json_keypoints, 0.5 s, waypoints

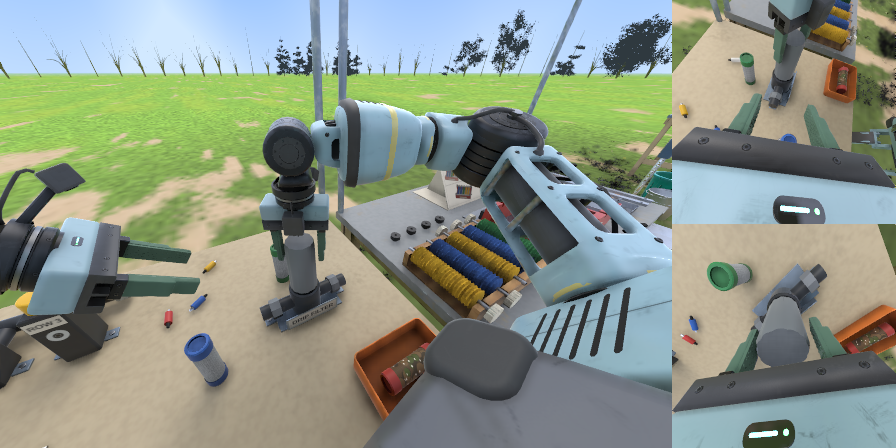R 501 -218 159, 1 0 -100, -64 -76 -1, 68. L 511 -36 225, -4 -79 -61, -100 5 0, 60. Base. Camera 200 -57 456, 64 -53 -56, -64 -77 0
{"right": {"points": [499.3, -218.2, 278.8, 529.0, -184.8, 159.0, 472.4, -252.0, 158.5]}, "left": {"points": [516.2, 58.9, 298.0, 471.1, -33.8, 224.5, 551.3, -38.2, 224.7]}, "base": [0.0, 0.0, 0.000]}

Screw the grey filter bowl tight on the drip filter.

{"right": {"points": [499.9, -218.7, 278.8, 506.2, -185.5, 158.8, 496.0, -252.1, 158.8]}, "left": {"points": [516.1, 58.8, 297.6, 470.9, -33.8, 224.2, 551.2, -38.3, 224.3]}}
